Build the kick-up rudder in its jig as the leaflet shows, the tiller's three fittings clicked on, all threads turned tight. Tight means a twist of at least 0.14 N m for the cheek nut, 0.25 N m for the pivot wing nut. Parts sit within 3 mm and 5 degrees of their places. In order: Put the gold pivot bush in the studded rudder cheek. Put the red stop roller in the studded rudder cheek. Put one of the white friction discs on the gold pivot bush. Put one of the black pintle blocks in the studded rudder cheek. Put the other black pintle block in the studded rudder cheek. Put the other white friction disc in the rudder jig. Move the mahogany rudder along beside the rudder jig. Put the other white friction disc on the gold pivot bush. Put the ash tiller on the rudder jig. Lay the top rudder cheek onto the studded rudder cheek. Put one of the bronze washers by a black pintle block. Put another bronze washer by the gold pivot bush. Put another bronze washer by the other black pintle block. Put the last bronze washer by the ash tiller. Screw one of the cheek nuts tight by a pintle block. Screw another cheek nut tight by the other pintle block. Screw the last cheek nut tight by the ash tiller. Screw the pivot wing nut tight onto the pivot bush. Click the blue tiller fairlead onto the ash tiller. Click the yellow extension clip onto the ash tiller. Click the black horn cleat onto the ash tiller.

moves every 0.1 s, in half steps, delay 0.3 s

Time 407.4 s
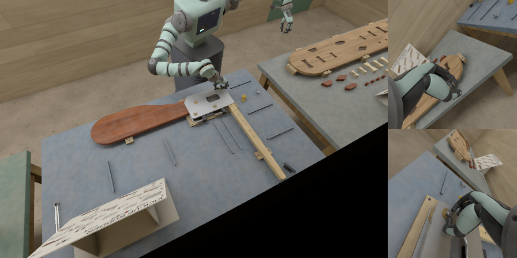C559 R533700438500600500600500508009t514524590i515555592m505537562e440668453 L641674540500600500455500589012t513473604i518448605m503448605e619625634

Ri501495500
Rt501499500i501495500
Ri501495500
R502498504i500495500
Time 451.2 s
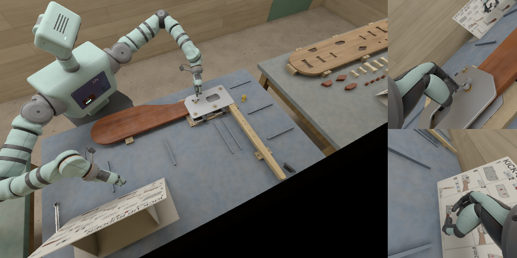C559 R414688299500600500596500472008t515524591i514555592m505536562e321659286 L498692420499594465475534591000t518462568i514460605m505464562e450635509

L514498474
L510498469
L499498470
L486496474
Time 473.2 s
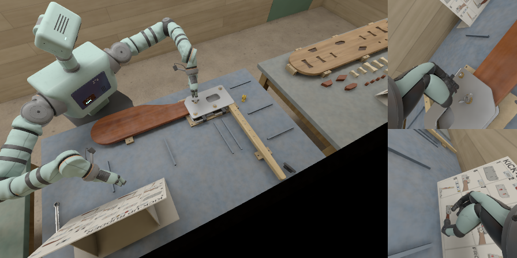C559 R414688299500600500596500472034t515509603i512575605m505536562e321659286 L493684412500600500473500596000t517463568i514460605m505464562e458641502

Rt499493498
hold
hold
hold
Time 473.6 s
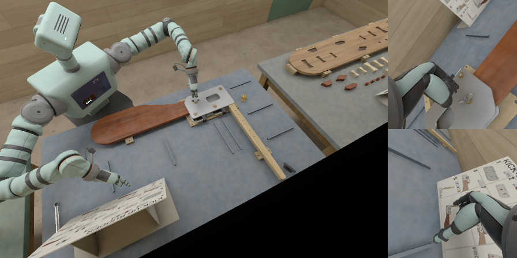C559 R414688299500600500596500472057t513491604i513585605m505536562e321659286 L493684412500600500473500596000t517463568i514460605m505464562e458641502

Re505518502
Re511534504
R490498502t500509501i500496500e505538506
R465500509496496502500t500515501i500491500e477524506
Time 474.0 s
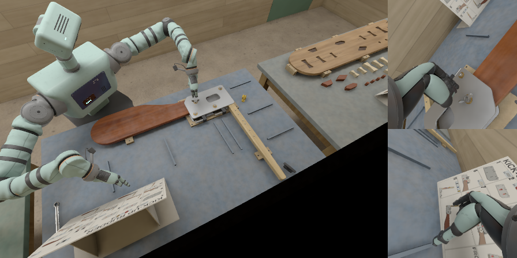C559 R414688299500600500596500472059t513489603i513585605m505536562e322660286 L493683412500600500473500596000t517463568i514460605m505464562e458641502

R437500511494494501500t500516501i500489500e442500509
R411502508494492501500t500514501e410478515
R394504500493490503500t500513500i500493499e384460524
R390504491493490503500t500512500i500489500e386458539
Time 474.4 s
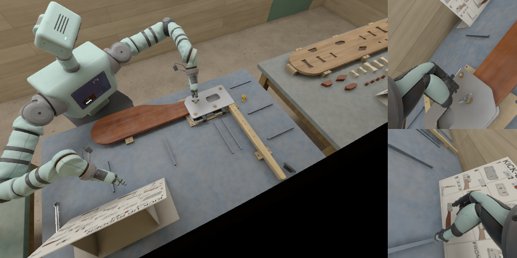C559 R407688300500600498597500474042t513502604i513576606m505536562e315664288 L493684412500600500473500596000t517463568i514460605m505464562e458641502

R394502485493490503500t500510500i500488500e391488550
R397502477493490503500t500502500i500496500e406532558
R396504468491490504500t500497500i500499500e418558566
R396504464491490504500t500501500i500497500
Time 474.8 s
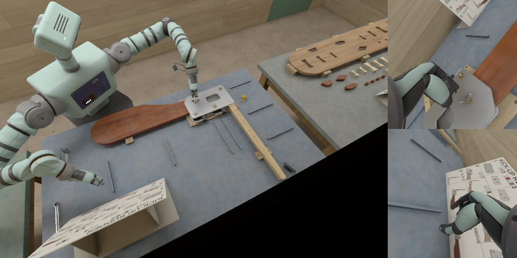C559 R381689298499600491598499483021t513516605i513563606m505536562e289659296 L492683412500600500473500596000t517463568i514460605m505464562e458641502

R395502462491490504500t500507499i500491499
R397502461491490504500t499500500i500499500
R401504457491490504500t500501500i500499500e461542564
R409504445490490502500t500500501
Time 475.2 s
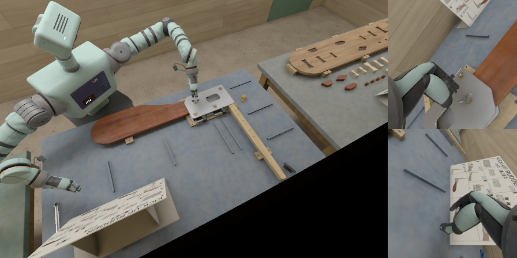C559 R362690290499599485599499489019t513517604i513561605m505536562e272672312 L492684412500600500473500596000t517463568i514460605m505464562e458641502

R424504429490490502500t500502500
R445506413490490502500
R471506403490492502500e529506467
R500504399490492502500e544504447
